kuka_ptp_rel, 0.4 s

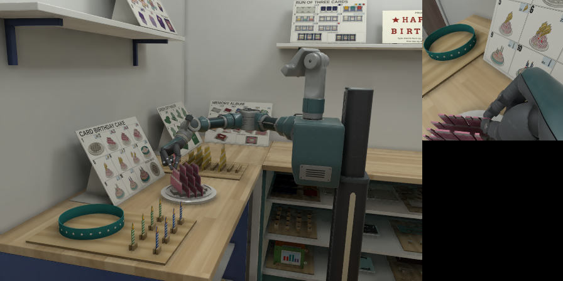R joints 90 41 -92 92 117 -42 26, 567 30 108, -37 59 -72, 88 48 -6, 0, tips 15 38 125, 17 51 126, 7 44 69, -10 41 61, -22 40 55. Torso joints 534. Base. Camera 84 1333 504, 24 -95 -20, -97 -25 2

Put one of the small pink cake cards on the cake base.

PTP_REL {A1 -0.95, A2 0.00, A3 -0.07, A4 0.03, A5 -0.45, A6 0.63, A7 -0.38}
